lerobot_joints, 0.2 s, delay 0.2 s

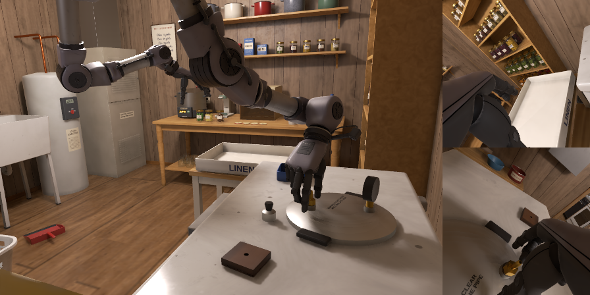R joints 20 2 51 -6 -107 168, 370 -338 907, 0 0 -100, -98 -20 0, 61, tips 15 4 127, 25 92 128, 5 68 119, -11 41 61, -27 39 54. L joints -6 19 115 22 -58 -7, 487 327 1105, 22 1 -98, -95 24 -21, 96, tips 15 12 123, 26 -105 124, 5 -106 125, -16 -106 122, -40 -102 103. Torso joints 715. Base. Camera -211 -767 1210, 58 78 -24, 79 -61 -3
{"right_j1.pos": 20.0, "right_j2.pos": 1.8, "right_j3.pos": 50.7, "right_j4.pos": -6.1, "right_j5.pos": -106.7, "right_j6.pos": 167.5, "right_grip.pos": 64, "right_thumb_x.pos": 15.3, "right_thumb_y.pos": 3.6, "right_thumb_z.pos": 126.6, "right_index_x.pos": 24.5, "right_index_y.pos": 91.9, "right_index_z.pos": 127.7, "right_middle_x.pos": 5.0, "right_middle_y.pos": 68.1, "right_middle_z.pos": 118.8, "right_ring_x.pos": -11.5, "right_ring_y.pos": 40.8, "right_ring_z.pos": 61.5, "right_little_x.pos": -27.4, "right_little_y.pos": 38.8, "right_little_z.pos": 54.4, "left_j1.pos": -5.8, "left_j2.pos": 19.3, "left_j3.pos": 114.6, "left_j4.pos": 22.1, "left_j5.pos": -58.1, "left_j6.pos": -6.7, "left_grip.pos": 100, "left_thumb_x.pos": 15.0, "left_thumb_y.pos": 12.0, "left_thumb_z.pos": 123.1, "left_index_x.pos": 25.9, "left_index_y.pos": -105.4, "left_index_z.pos": 124.4, "left_middle_x.pos": 5.0, "left_middle_y.pos": -106.2, "left_middle_z.pos": 125.3, "left_ring_x.pos": -16.1, "left_ring_y.pos": -106.3, "left_ring_z.pos": 121.7, "left_little_x.pos": -39.7, "left_little_y.pos": -102.0, "left_little_z.pos": 103.2, "t1.pos": 715.0, "forward.pos": 0.0, "left.pos": 0.0, "turn_left.pos": 0.0}

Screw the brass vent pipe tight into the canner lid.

{"right_j1.pos": 20.0, "right_j2.pos": 1.8, "right_j3.pos": 50.8, "right_j4.pos": -6.1, "right_j5.pos": -106.7, "right_j6.pos": 167.5, "right_grip.pos": 100, "right_thumb_x.pos": 15.3, "right_thumb_y.pos": -12.4, "right_thumb_z.pos": 122.6, "right_index_x.pos": 26.2, "right_index_y.pos": 105.4, "right_index_z.pos": 124.4, "right_middle_x.pos": 5.0, "right_middle_y.pos": 106.4, "right_middle_z.pos": 125.5, "right_ring_x.pos": -11.5, "right_ring_y.pos": 39.8, "right_ring_z.pos": 66.5, "right_little_x.pos": -26.6, "right_little_y.pos": 37.6, "right_little_z.pos": 59.2, "left_j1.pos": -5.8, "left_j2.pos": 19.3, "left_j3.pos": 114.6, "left_j4.pos": 22.1, "left_j5.pos": -58.1, "left_j6.pos": -6.7, "left_grip.pos": 100, "left_thumb_x.pos": 15.0, "left_thumb_y.pos": 11.9, "left_thumb_z.pos": 123.1, "left_index_x.pos": 25.9, "left_index_y.pos": -105.4, "left_index_z.pos": 124.4, "left_middle_x.pos": 5.0, "left_middle_y.pos": -106.2, "left_middle_z.pos": 125.3, "left_ring_x.pos": -16.1, "left_ring_y.pos": -106.3, "left_ring_z.pos": 121.7, "left_little_x.pos": -39.7, "left_little_y.pos": -102.0, "left_little_z.pos": 103.2, "t1.pos": 715.0, "forward.pos": 0.1, "left.pos": 0.1, "turn_left.pos": 0.0}
